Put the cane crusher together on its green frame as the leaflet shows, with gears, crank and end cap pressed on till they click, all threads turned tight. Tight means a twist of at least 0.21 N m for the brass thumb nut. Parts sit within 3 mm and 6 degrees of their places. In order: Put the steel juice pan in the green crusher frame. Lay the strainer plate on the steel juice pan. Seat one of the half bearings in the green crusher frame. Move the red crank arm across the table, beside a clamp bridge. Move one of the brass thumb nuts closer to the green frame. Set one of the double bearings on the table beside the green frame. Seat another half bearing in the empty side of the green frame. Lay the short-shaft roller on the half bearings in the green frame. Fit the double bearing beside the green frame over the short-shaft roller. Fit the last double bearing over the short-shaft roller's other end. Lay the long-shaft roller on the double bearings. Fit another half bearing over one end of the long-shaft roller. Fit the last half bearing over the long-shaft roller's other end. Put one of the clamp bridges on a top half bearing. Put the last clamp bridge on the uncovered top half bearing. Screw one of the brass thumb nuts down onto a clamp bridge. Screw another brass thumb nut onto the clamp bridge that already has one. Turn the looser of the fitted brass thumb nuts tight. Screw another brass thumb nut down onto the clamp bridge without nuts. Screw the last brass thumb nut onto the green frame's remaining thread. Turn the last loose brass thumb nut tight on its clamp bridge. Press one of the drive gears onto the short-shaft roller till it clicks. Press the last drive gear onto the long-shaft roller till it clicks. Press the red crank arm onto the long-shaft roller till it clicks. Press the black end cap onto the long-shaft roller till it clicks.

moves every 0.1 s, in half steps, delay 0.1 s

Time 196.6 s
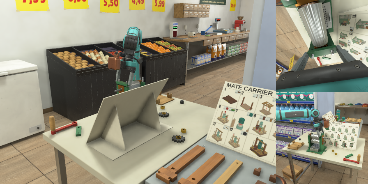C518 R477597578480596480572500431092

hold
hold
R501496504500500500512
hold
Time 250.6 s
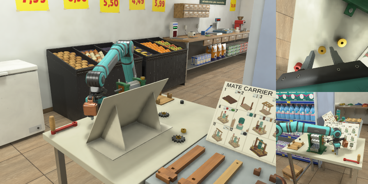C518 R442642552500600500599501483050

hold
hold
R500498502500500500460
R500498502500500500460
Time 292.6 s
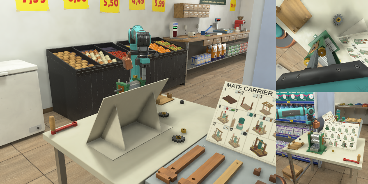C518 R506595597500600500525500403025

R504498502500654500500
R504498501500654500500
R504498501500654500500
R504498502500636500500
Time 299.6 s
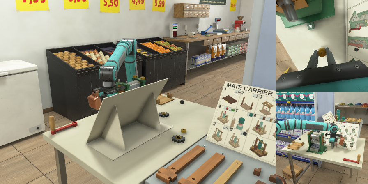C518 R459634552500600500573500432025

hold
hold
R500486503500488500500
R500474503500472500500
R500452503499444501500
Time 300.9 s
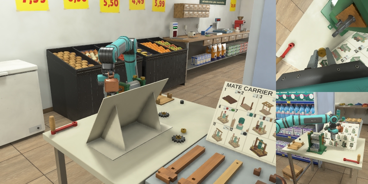C518 R460609553500600499594501533025

R510406526502380501500
R514414540502380501500
R521426554500380500500
R525442570500380500500
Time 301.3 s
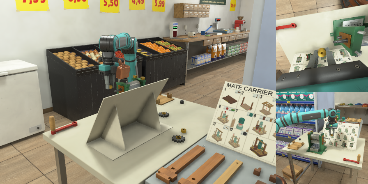C518 R461595557499600500556501583025

R529460580500380500500
R532474588500380500500
R535484591502380500500
R534490591502382500500
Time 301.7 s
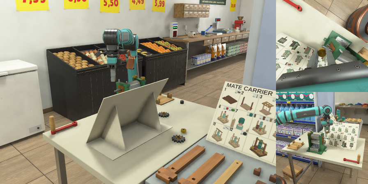C518 R465589568500600499494501600025

R532494585502388500500
R526496571502408501500
R518496553500432500500
R512498532500460500500
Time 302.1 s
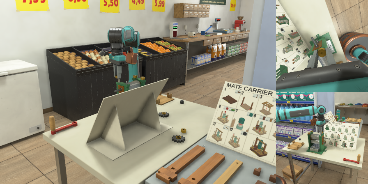C518 R470588581500600500441500580025

hold
hold
hold
hold
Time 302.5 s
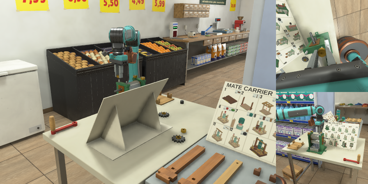C518 R471589583500600500431500572025

R502502504
R502508504
R502514504
R502516504
R500518503
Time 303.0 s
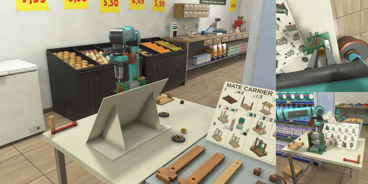C518 R471590584500600500431500572025

R501518501
R501516501
R501512501500508500500
R502506504500546500500
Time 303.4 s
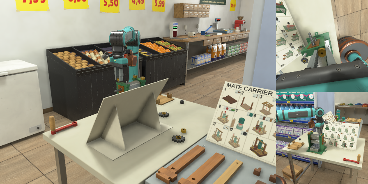C518 R471594583500600500431500573025

R502502504500590500500
R500498503500626500500
R501498503500644500500
R501498503500652500500
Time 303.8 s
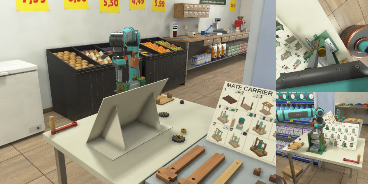C518 R471594583500600500470500595025

R501498504500654500500
R502498504500654500500
R501498504500654500500
R502498504500654500500
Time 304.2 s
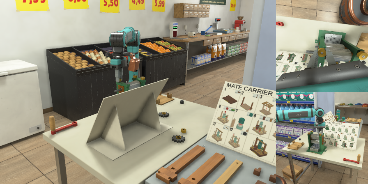C518 R471594583500600500550500587025

R501498504500654500500
R502498504500654500500
R501498503500654500500
R501498504500654500500
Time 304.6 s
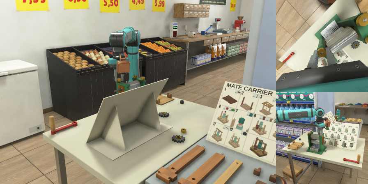C518 R471594583500600500598500522025

R502498504500654500500
R500498504500654500500
R501498504500654500500
R502498504500654500500
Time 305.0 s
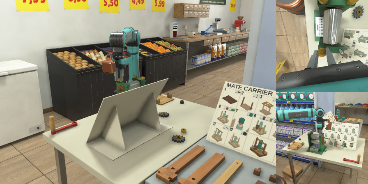C518 R471594583500600500582500443025

R501498504500654500500
R500498503500654500500
R501498503500654500500
R501498504500654500500
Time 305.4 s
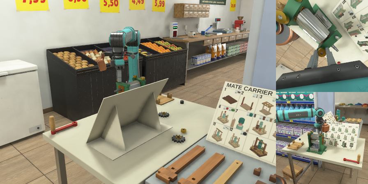C518 R471594583500600500514500401025

R502498504500654500500
R501498504500654500500
R501498504500654500500
R501498504500652500500
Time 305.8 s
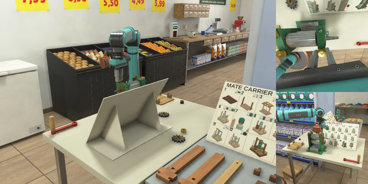C518 R471594583500600500436500423025

R500498503500630500500
R501498503500598500500
R501498503500562500500
R501498504500534500500
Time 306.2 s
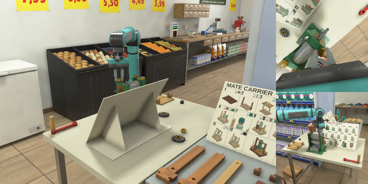C518 R471594583500600500402500480025

R501498504500516500500
hold
hold
hold
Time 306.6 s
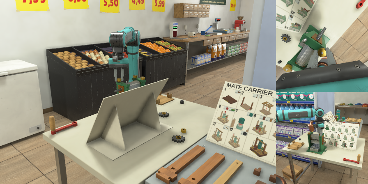C518 R471594583500600500400500490025

R502498504500500500511
hold
hold
hold
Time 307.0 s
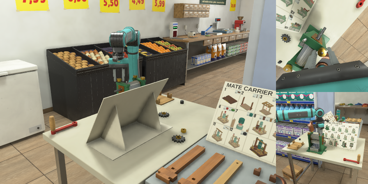C518 R471595584500600500400500490036

R500498502500496500500
R500496502500462500500
R500494502500418502500
R502494502500378502500
R501494502500358502500
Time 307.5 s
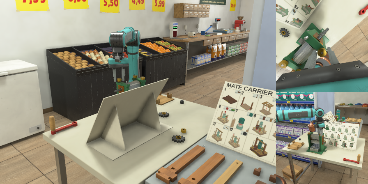C518 R471594584500600500405500468036

R501496503500350500500
R500496503500348500500
R500498503500346500500
R502498503500346500500
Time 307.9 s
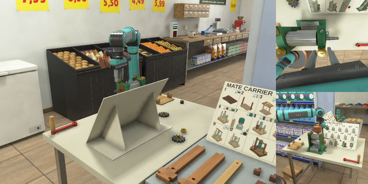C518 R471594583500600500457500410036

R501498504501346502500
R503496504500346502500
R502496502500346500500
R501496502498346499500
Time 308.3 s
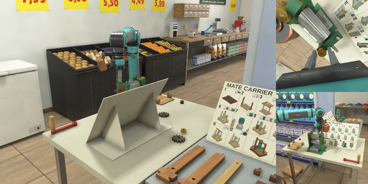C518 R471594584500600501538501407036

R501498503498346499500
R500498503498346499500
R501496504500346500500
R501496502500346500500
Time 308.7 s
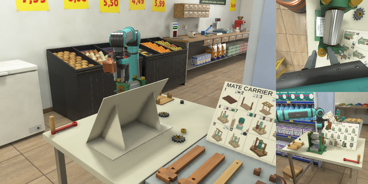C518 R471594584500600500594500465036

R500496502500346500500
R500496502500346500500
R500498502500346500500
R501498503500346500500
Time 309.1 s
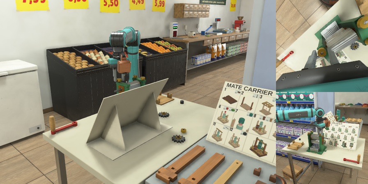C518 R471594583500600500589500546036

R501498503500346500500
R501496504500348500500
R501496504500372500500
R501496504500402500500
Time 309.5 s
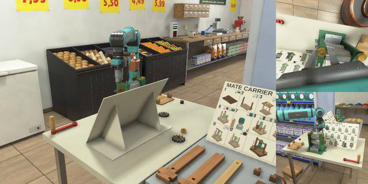C518 R471594583500600500527500596036

R500498502502438500500
R500498502502466500464
hold
R502496502500494500500
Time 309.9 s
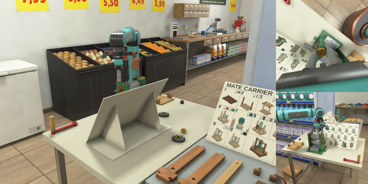C518 R471594583500600500492500600026

hold
hold
hold
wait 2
R502496504500546500500
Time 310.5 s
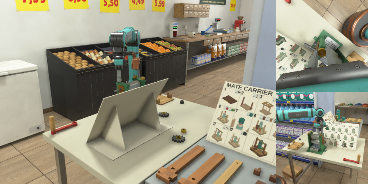C518 R471594583500600500490500600025

R502496504500592500500
R502496504500632500500
R500496504498648500500
R501496504498652501500
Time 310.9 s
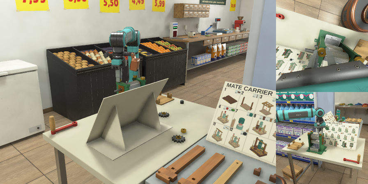C518 R471594583500600500535500594025

R502496504498654501500
R502496503500654500500
R502496504500656500500
R501496503499656502500
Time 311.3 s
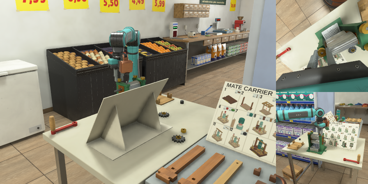C518 R471594583500600500588500548025

R501496502499656502500
R502496504500654500500
R501496504500654500500
R501496504498654501500
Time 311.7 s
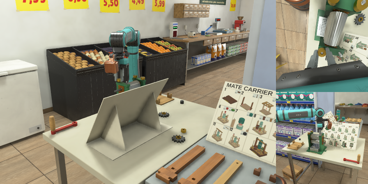C518 R471594583500600500594500467025

R502496503500654500500
R501496504500654500500
R500496503500654500500
R501496503500654500500
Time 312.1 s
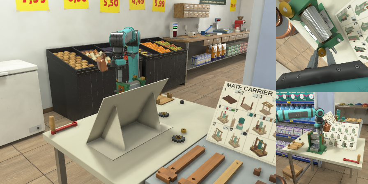C518 R471594583500600500529500404025

R501496504500654500500
R500496504500654500500
R501496504500654500500
R502496504500654500500
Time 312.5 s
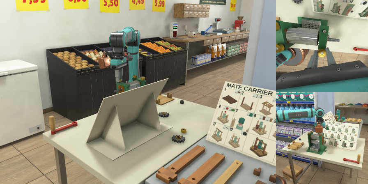C518 R471595583500600500450500414025

R501496504500648500500
R502496504500624500500
R501496503500592500500
R500496504500556500500
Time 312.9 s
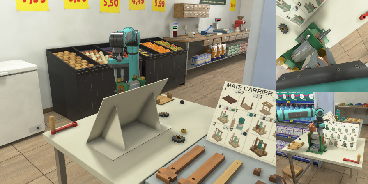C518 R471595583500600500404500472025

R501496504500530500511
hold
hold
hold
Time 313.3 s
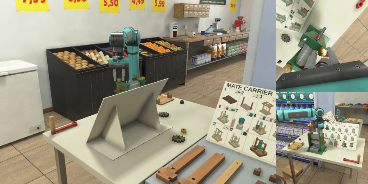C518 R471594584500600500400500490036

hold
hold
R502498502500454500500
R502498502500408500500
R502498502500368500500
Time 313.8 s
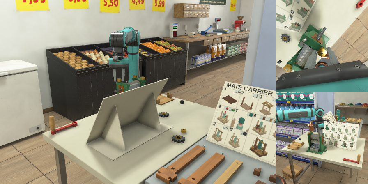C518 R471594584500600500401500487036

R501496502500354500500
R501496503500348500500
R500496503500346500500
R500498503498346501500
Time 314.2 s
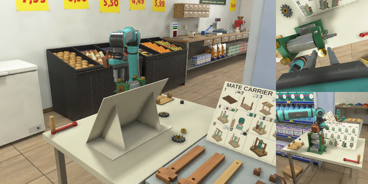C518 R471594583500600500435500424036

R499498503498346501500
R501498504498346501500
R502496504500346500500
R502496502500346500500
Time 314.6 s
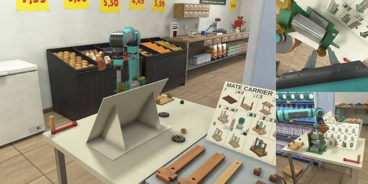C518 R471595583500600500512500401036

R501496503500346500500
R501498503500346500500
R500498503500346500500
R500496503500346500500
